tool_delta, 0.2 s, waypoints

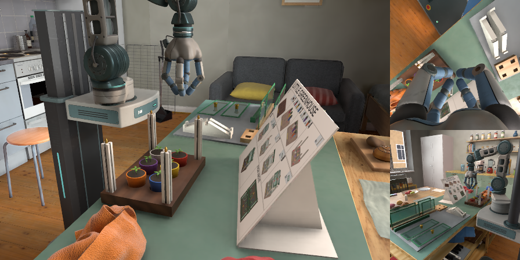R -35 218 947, 0 100 0, 99 0 -15, 18, tips 0 -20 156, 17 0 155, 0 17 156, -17 0 155. Base. Camera 1234, 0 35 94, 100 -1 0

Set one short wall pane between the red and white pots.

R567575503500500489508t500497501i506500502m500506502r494500502 B500500500
